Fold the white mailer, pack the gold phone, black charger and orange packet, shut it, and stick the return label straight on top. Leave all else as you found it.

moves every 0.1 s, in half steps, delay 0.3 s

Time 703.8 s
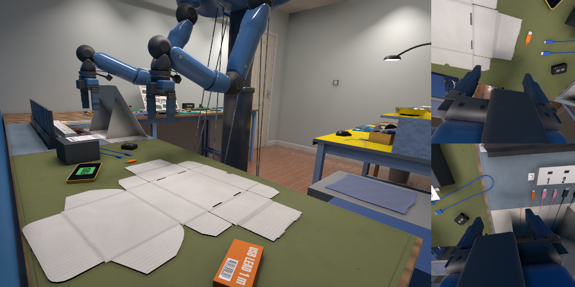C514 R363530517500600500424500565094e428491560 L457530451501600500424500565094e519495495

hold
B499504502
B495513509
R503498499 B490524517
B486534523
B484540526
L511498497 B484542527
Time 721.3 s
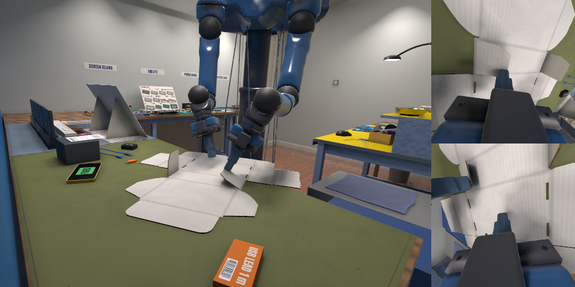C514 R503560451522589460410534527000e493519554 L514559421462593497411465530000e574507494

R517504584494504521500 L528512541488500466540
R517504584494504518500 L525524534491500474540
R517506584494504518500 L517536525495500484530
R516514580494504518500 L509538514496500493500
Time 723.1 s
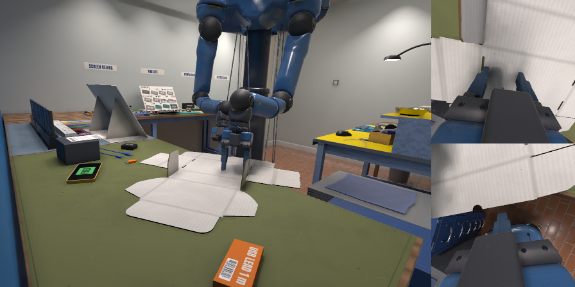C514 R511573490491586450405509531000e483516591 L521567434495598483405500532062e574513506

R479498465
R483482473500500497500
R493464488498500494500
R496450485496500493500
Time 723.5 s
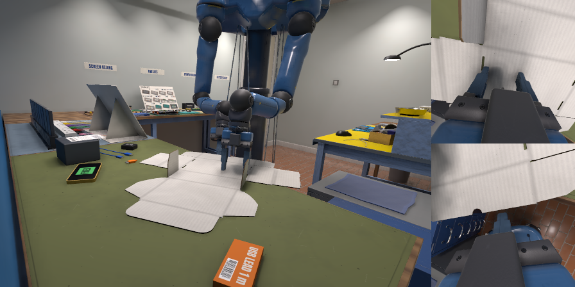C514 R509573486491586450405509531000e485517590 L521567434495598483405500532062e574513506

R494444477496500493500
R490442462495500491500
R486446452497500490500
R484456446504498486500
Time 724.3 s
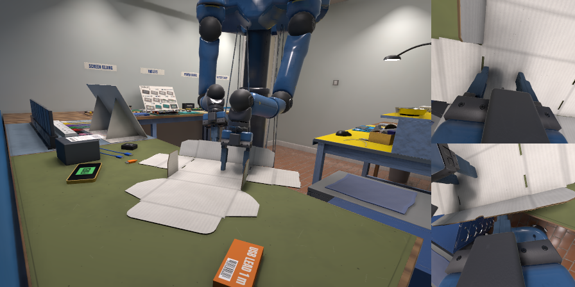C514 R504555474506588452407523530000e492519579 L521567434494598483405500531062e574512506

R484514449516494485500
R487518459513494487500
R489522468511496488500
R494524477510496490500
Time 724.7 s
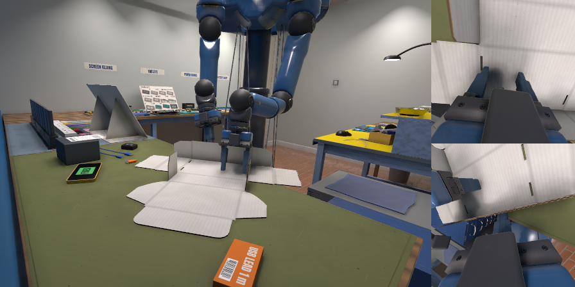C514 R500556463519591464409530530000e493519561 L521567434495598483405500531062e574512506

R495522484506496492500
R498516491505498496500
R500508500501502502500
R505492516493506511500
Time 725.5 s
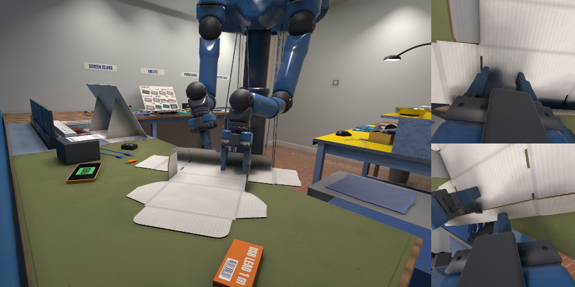C514 R500556461520591465410531530000e493519559 L521567434495598483405500531062e574513506

R484520578510500512500
R458526568518498509500
R435526553519496508500
R425532538516498507500
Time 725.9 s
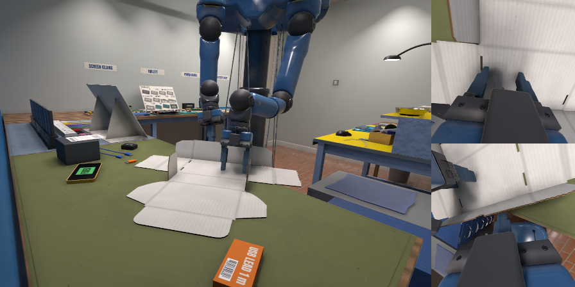C514 R501556477507592460407520531000e493519578 L521567434494598483405500531062e574512506

R425536522513498507500
R429524496
R438508468
R451502452504500502500
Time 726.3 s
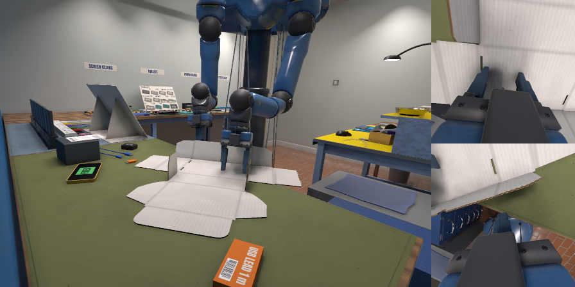C514 R484563486502596472405511531000e496519581 L521567434495598483405500531062e574513506

R464500447507500499500
R479500440509500498500
R494502435512500498500
R513502433512500498500
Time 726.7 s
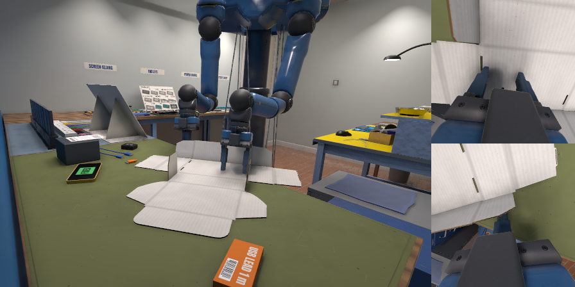C514 R474563478502597474405511531000e494520568 L521567434495598483405500531062e574512506

R527502434512498498500
R541502446512498498500
R548502458509500498500
R553506473508500494500
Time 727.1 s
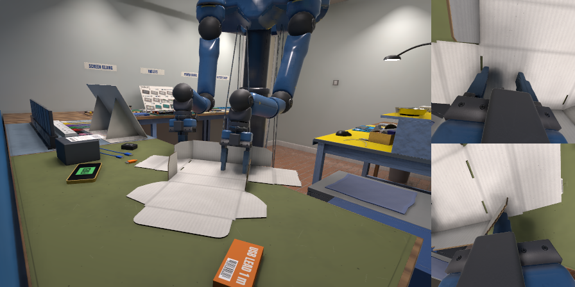C514 R477564463504599484405509531000e490518551 L521567434495598483405500531062e574512506

R554508484505498491500
R550508498505498491500
R546504506504500489500
R540504514502500490500
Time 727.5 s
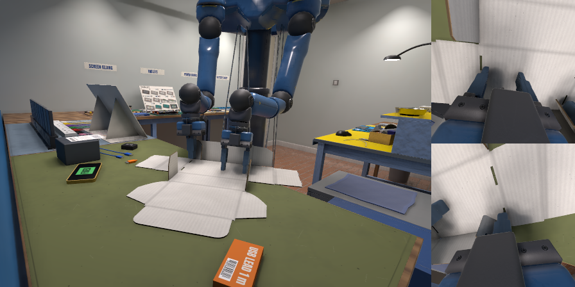C514 R488565458509599489406512531000e491516543 L521567434495598483405500531062e574512506

R532504518502500493500
R521502516502500496500
R513504516502500496540
R506502511
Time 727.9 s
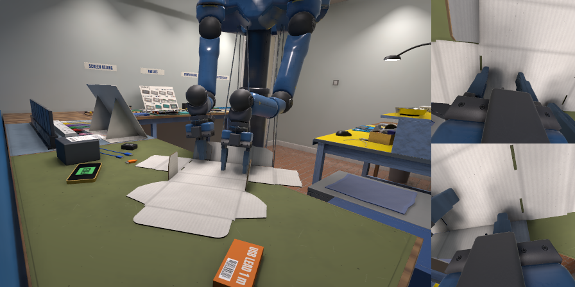C514 R496565460514599490406516531000e492517544 L521567434495598483405500531062e574512506

R504500505502500499540
R500500503503500500540
R497504503503500500540
R496504501500500500532
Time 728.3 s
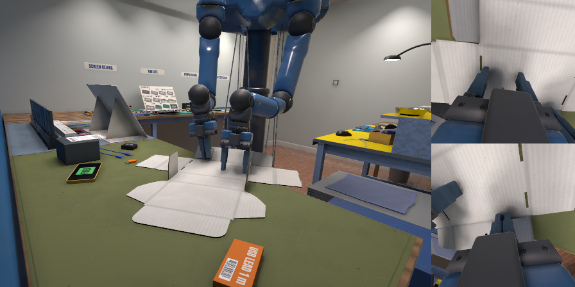C514 R498564462516598490407518531021e493517546 L521567434494598483405500532062e574512506

hold
hold
R490506500501500502521
R470498498497500513500
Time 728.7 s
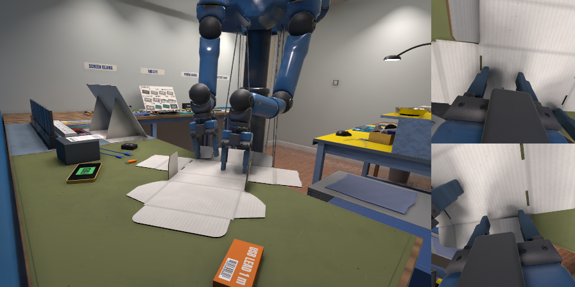C514 R498564462516598490407518531067e493517546 L521567434494598483405500532062e574512506

R450492499492502522500
R452496498489502522500
R460504499490502519500
R465510498488502517500
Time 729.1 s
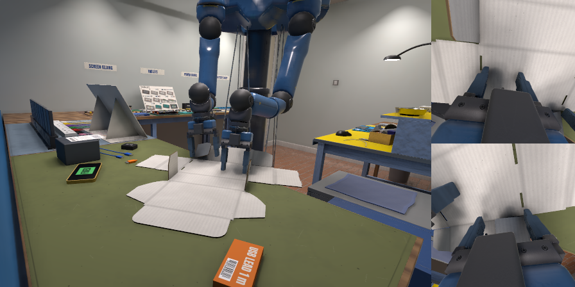C514 R493563462507599488405511531088e493518548 L521567434494598483405500532062e574513506

R468512495487500516500
R477512485479500515500
R485510476472500513500
R489506465472500510500
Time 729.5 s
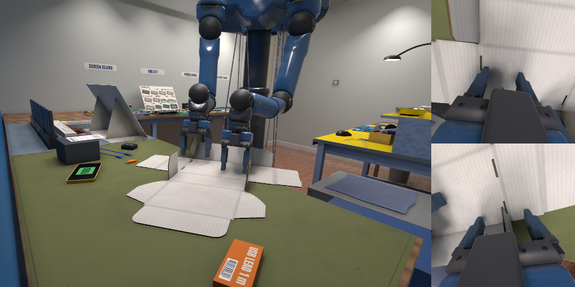C514 R484564461493597477405501531088e493519553 L521567434494598483405500532062e574513506

R487502456475500507500
R484504449481500505500
R482510450485500504500 L503510500
R488524466 L503476500
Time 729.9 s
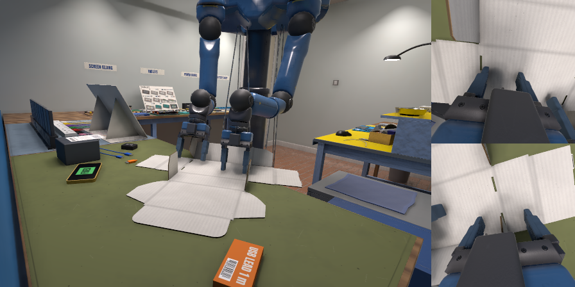C514 R481564454486590458405500531088e493519558 L521567434494598483405500532062e574512506

R494536489 L503436500
R498536504 L505406496
L512404496
L507438496
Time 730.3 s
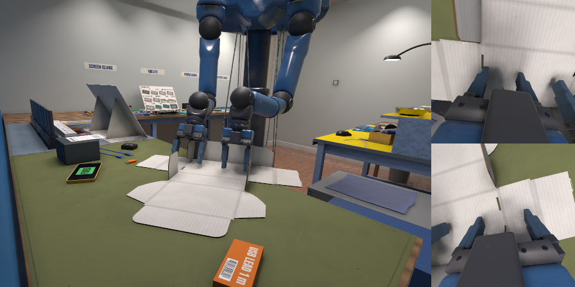C514 R479565447485588455405500531088e493519553 L522561434494598483405500532062e574512506

L500480497
hold
hold
hold
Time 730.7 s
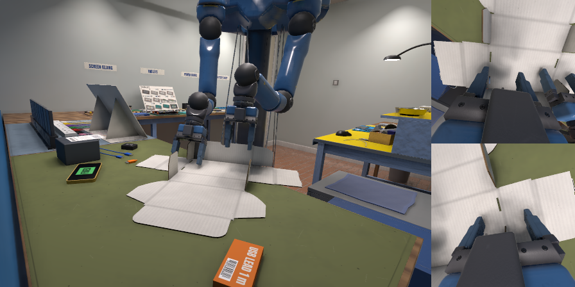C514 R479566447486589456405500531088e493518552 L524547434494598483405499532062e573512504

hold
L496500498
L495500497
hold
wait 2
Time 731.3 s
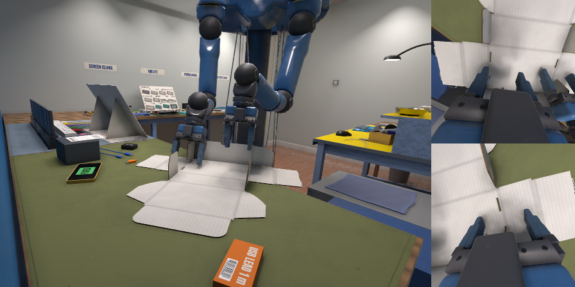C514 R479566447486589456405500531088e493518552 L523547433494598483405499532062e573511504

L537490517498498501460
L577482535497496505460
L589482552498494507460
L579482565498494507500
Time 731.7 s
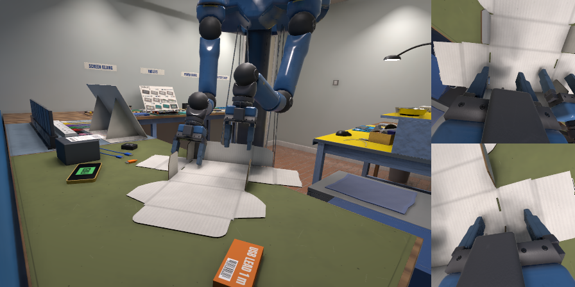C514 R479566447486589456405500531088e493518552 L528546436493598483405499531062e575513506

L563486580498494507460
L552490589498494507462
L546494594498494507500
L541506588498494507500
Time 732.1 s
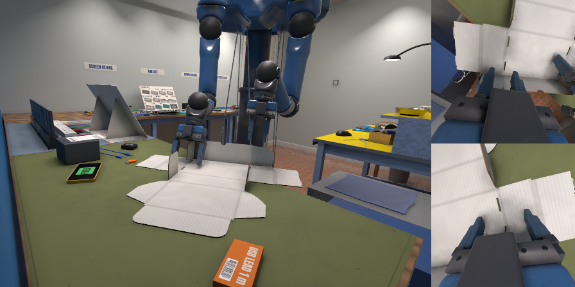C514 R479566447486589456405500531088e493518552 L543542449488597480404494527024e588519522

L526542551498496504500
L510580510500498503500
L499600483
L495596468
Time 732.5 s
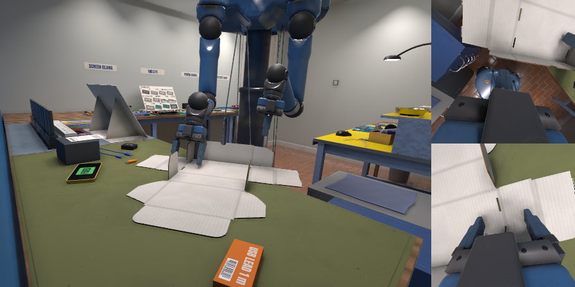C514 R479566447486589456405500531088e493518552 L552545466484596477403490524000e601519541

L499560464
L505520462
L503500453502500499500
L499500444506500498500
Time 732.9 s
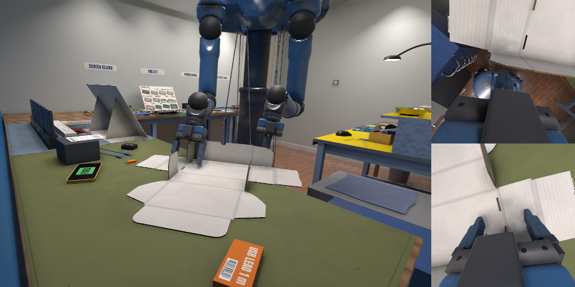C514 R479566447486589456405500531088e493518552 L552563460484596478403489523000e601519542

L485500440509500495500
L470502442511502494500
L454502450512502496500
L442502460510500497500
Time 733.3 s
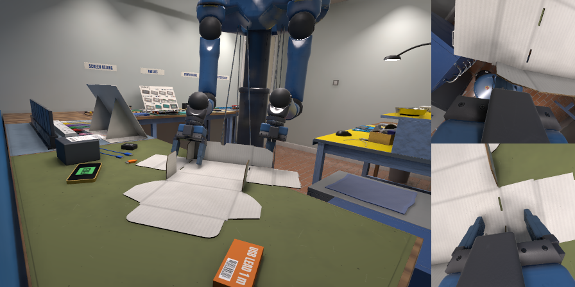C514 R480566447486589456405500531088e493518552 L551564448486597482403490523000e595520531

L435502478509500495500
L437502492510502497500
L443504506508502501500
L449506513508500504500
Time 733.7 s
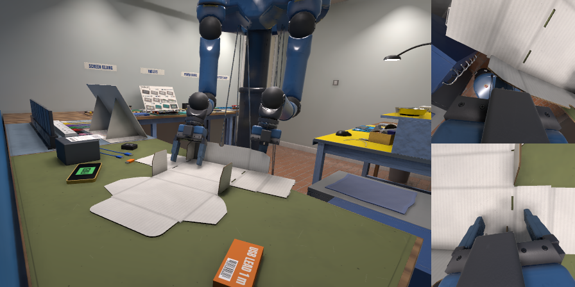C514 R480566447485589456405500531088e493518552 L540564441488599489403491523000e586517516

L455506524509500505500
L463504530509502508500
L474504534508502506500
L482504532507500505500
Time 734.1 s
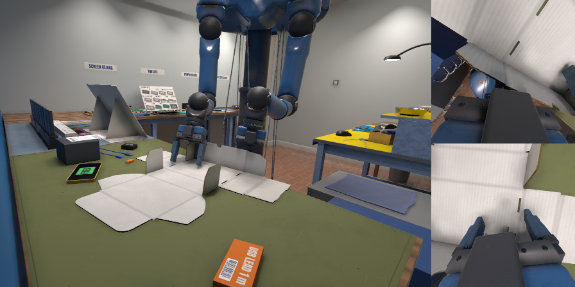C514 R479566447485589456405500531088e493518552 L529565444487599496403488523000e581516512

L489502524
L494500515
R500526510496500501500 L498500507
L502500496
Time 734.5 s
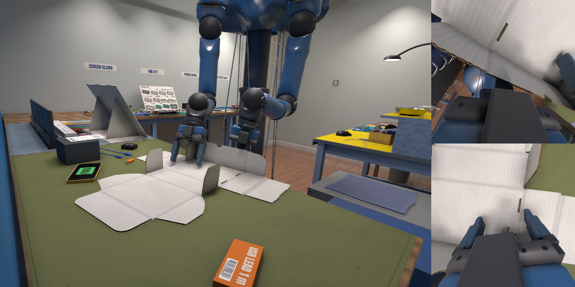C514 R479566447485588456405500531088e493518552 L525566451483598501404483523000e582516514

L514500470495500497500
L528498446492500494500
L545494448490498490500
L558492460488498492500
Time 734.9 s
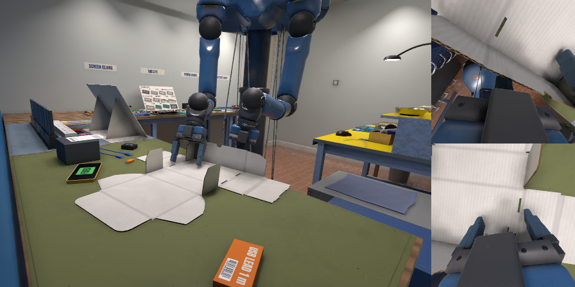C514 R479566447485588456405500531088e493518552 L527566447484599498404485523000e582516514

L565490465489500493500
L560488459491500495500
L532486435493500495500
L499486410496500495500
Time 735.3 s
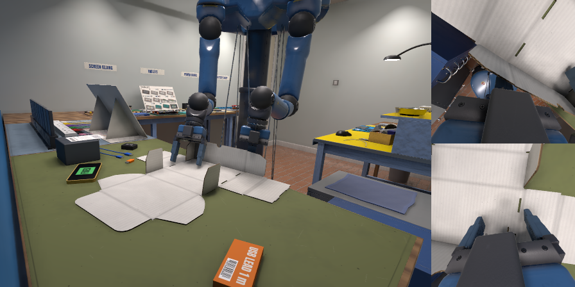C514 R479566447485588456405500531088e493518552 L538564439489599491403491523000e584516513

L482488399495500497500
L478492397495500497500
L478494397495498497500
L478494397495498497500
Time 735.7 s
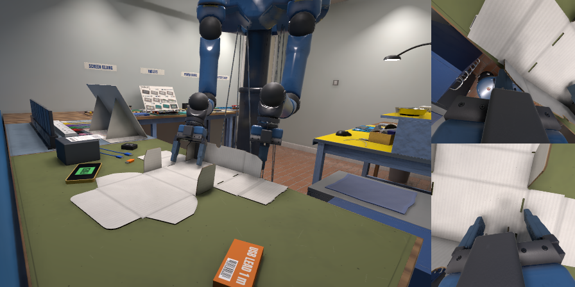C514 R479566447485589456405500531088e493518552 L540561419492599487403495524000e580512501

L478494400495500497500
L471494407493500498500
L445498445495500497500
L423502485
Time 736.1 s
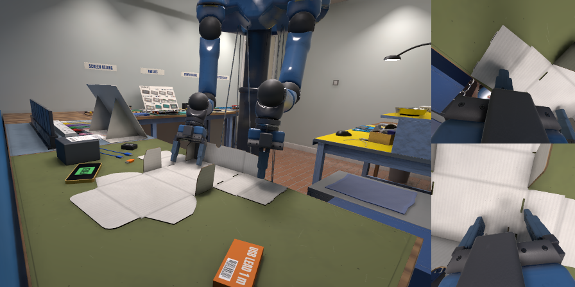C514 R479566447485589456405500531088e493518552 L536560400494599484403498523000e572499482

L443504503
L478502502498500501500
hold
hold
